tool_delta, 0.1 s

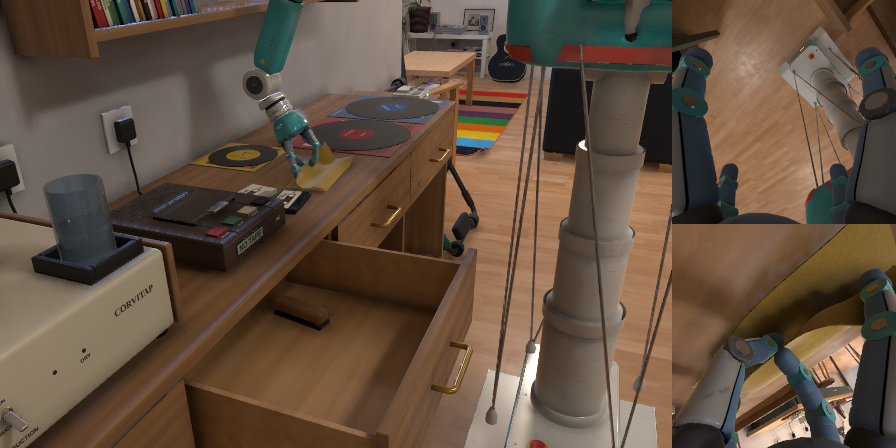R -68 432 1274, 49 84 -22, 77 -54 -33, 0, tips 0 -10 124, 75 0 122, 0 -1 115, -75 0 122. L 343 17 754, 0 100 0, -92 0 40, 126, tips 0 73 123, 73 0 123, 0 -73 123, -73 0 123. Camera 623, -1 42 91, 100 3 0

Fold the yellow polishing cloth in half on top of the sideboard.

R500496501500500500500t500506497i500500500m500494496r500500500 L500500500
